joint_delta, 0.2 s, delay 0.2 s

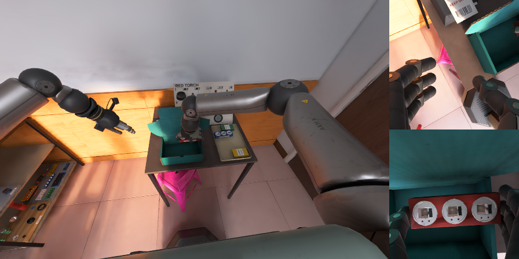R joints 93 16 -106 93 -69 -23 -103, 612 -36 921, 43 0 -90, 0 -100 0, 119, tips 0 -69 146, 23 68 147, 0 68 147, -23 68 147. L joints 80 58 -67 102 -81 -2 -168, 595 265 1036, 29 -29 -91, -51 -85 10, 50, tips 0 35 145, 23 -33 147, 0 -33 147, -23 -33 147. Torso joints 761. Base. Camera 136 -8 1488, 68 -8 -73, -12 -99 0

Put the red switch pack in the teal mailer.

R490414506431488502519485t500508503i500495501m500494501r500497501 L500499500501500499502499t500500500i500500500m500500500r500500500 B500500500
